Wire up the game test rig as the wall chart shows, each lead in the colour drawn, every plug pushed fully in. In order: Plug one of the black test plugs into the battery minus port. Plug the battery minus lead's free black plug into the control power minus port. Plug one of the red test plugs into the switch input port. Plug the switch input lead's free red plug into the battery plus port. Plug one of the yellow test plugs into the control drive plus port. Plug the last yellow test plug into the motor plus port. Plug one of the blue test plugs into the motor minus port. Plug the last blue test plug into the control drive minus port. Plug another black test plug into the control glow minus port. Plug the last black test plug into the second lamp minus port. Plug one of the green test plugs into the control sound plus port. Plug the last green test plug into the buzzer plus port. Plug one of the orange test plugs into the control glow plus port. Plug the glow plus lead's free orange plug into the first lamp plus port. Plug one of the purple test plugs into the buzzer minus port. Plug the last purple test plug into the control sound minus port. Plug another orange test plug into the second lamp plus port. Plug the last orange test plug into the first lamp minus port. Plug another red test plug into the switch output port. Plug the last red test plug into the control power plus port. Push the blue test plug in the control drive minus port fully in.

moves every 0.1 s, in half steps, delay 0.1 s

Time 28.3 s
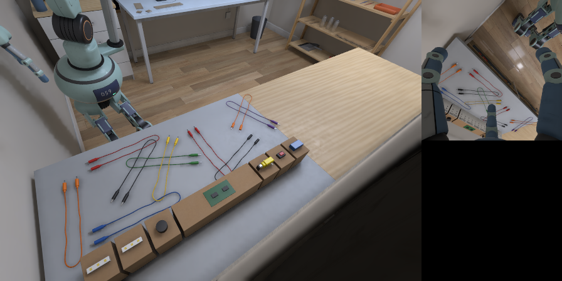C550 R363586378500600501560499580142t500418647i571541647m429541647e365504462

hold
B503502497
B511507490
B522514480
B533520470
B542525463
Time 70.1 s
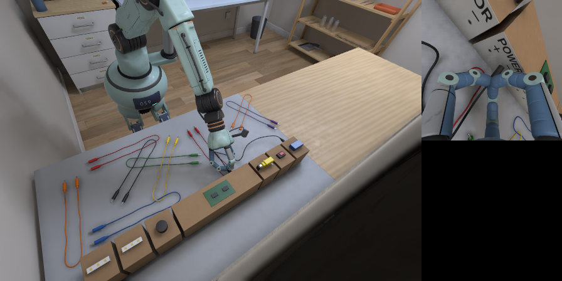C550 R525648341531572438441463428000t500491632i506503629m493506633e465536417

R503500494
R503500494
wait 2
R503500496t500516487i485492486m521486478
R500500500t500507493i493496494m512491488
R498498501t500495498i505503500m497500496
R497498504t500489500i511507503m490504499
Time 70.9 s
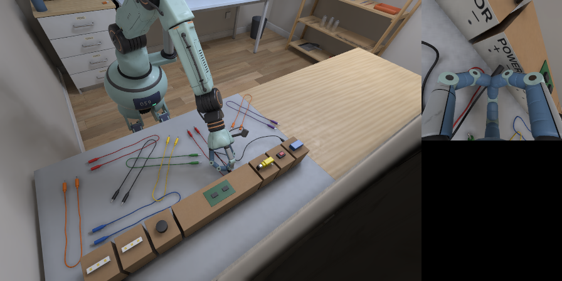C550 R525648341531571437441463428000t500491632i506503629m493506633e465535417

R494496510t500488501i511507504m488505500
R488492516501498502500t500492502
R480476525503490505500t500498501m496502501
R472456532505478509500
R461436540507458517500t500501500m501500500
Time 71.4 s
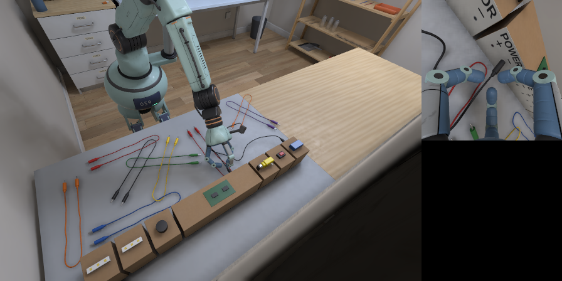C550 R522645345532572439444463426025t500479633i517510633m482510632e462532419

R452424545509438525500
R451426543507430526500
R453432540506430524500
R459436537505428522500
R459436534503424526500
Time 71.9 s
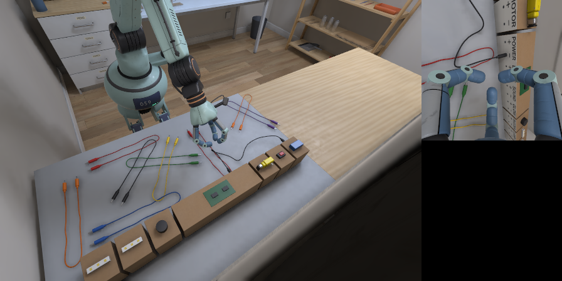C550 R511627357543583464496461408024t500480633i517510633m483510632e445516429

R461436533502424524500
R461436533501424522500
R463436532501422522500
R464434534503422521500
R462434535504422523500
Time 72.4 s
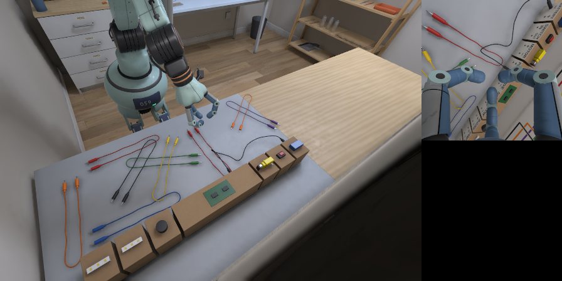C550 R500608368538593498570470435024t500480633i517510633m483510632e436510436

R462432535505422522500
R462432535506428519500
R464436534507438517500
R473448529505456513500
R479462521502476508500
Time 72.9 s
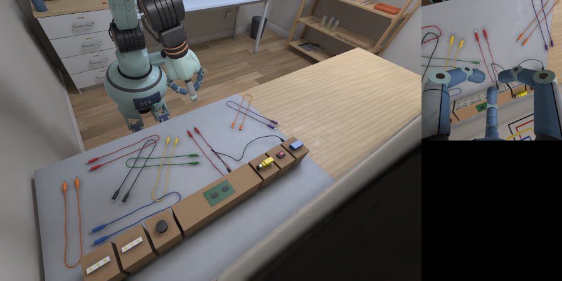C550 R489590378516597519598486489024t500480633i517510633m483510632e435509439

R489478513502488503500
R496490505
hold
hold
hold
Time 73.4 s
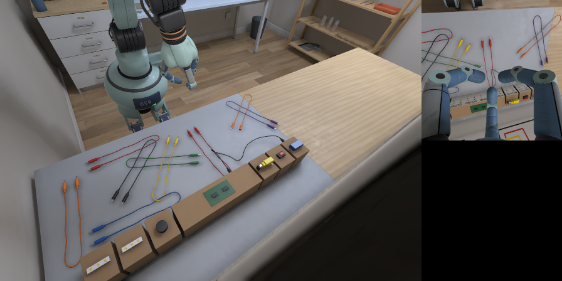C550 R487586380512597521599488497024t500480633i517510633m483510632e435508440

R500506500
R500516500e498514501
R500526500e498528501
R498536501e498538501
R500544500e500540500
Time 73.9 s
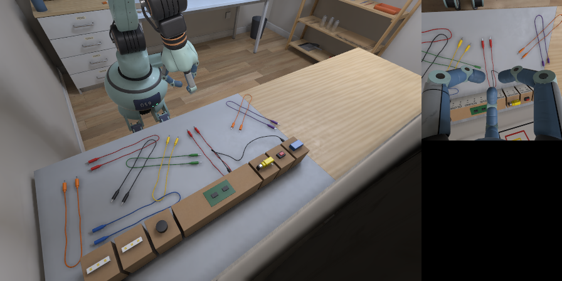C550 R487590380512597521599488497024t500480633i517510633m483510632e435511439

R502556499e501542497
R502550499e502540499
R500542500e500540500
R500540500e500540500
R500542500e502540499
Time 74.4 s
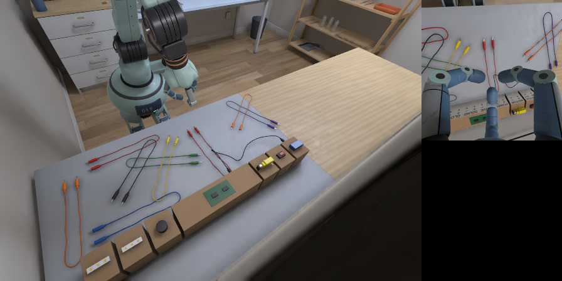C550 R487603380512597521599488497024t500480633i517510633m483510632e435522439

R501540497e502540499
R501540497e502540499
R500542500e502540499
R500540500e500540500
R500538500e500542500
